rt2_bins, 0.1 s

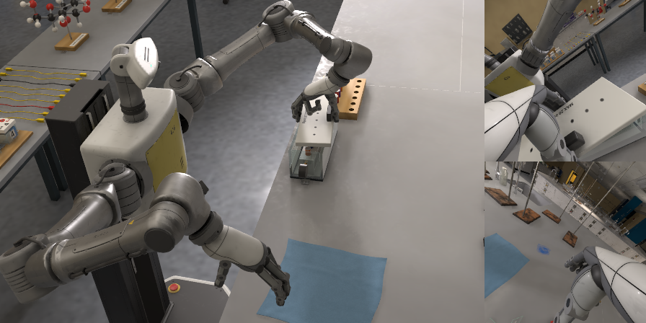R 521 -499 303, 0 0 -100, 100 0 0, 104, tips 9 -10 133, 25 112 135, 7 113 135, -11 113 131. L 488 289 147, 1 -1 -100, 99 11 1, 95, tips 10 5 134, 27 -106 136, 8 -106 135, -11 -46 60. Base. Camera 802 -1209 1184, -28 74 -61, 95 28 -9

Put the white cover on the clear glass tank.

0 128 128 128 128 128 128 0 128 128 128 128 128 128 128 128 128 128 128 128 125 130 126 128 127 123 58 128 128 128 128 128 128 128 128 128 128 128 128 128 128 128
